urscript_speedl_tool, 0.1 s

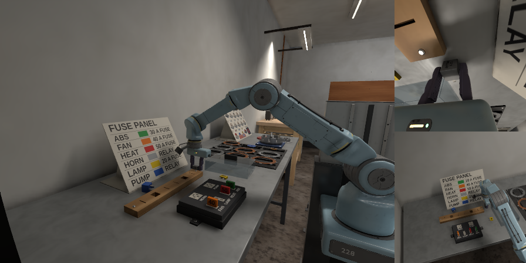R -11 302 857, -2 100 -4, -85 0 53, 34. Base. Camera 323, 0 16 99, 100 -2 0

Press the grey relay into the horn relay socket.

speedl(in_tool([0.008, -0.001, 0.005, 0.00, -0.96, 0.00]), a=5)
rq_move(135)
set_base([0.000, 0.000, 0.00])
